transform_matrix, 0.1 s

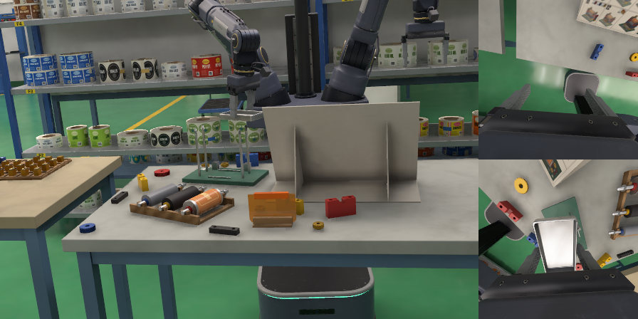R 522 -206 218, -10 -14 -99, 83 -56 -1, 72. L 425 374 325, 0 0 -100, 0 -100 0, 110. Base. Camera 2391 -24 565, -96 -10 -26, -9 99 -8
right matrix: 0.549 0.830 -0.101 0.522 0.818 -0.558 -0.139 -0.206 -0.172 -0.006 -0.985 0.218; gripper: 0.072
left matrix: 1.000 0.000 -0.002 0.425 0.000 -1.000 0.000 0.374 -0.002 0.000 -1.000 0.325; gripper: 0.110
base: 0.000 0.000 0.000

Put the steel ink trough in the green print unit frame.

right matrix: 0.379 0.923 -0.065 0.527 0.909 -0.384 -0.159 -0.255 -0.172 0.001 -0.985 0.217; gripper: 0.062
left matrix: 1.000 0.000 -0.001 0.425 0.000 -1.000 0.001 0.374 -0.001 -0.001 -1.000 0.325
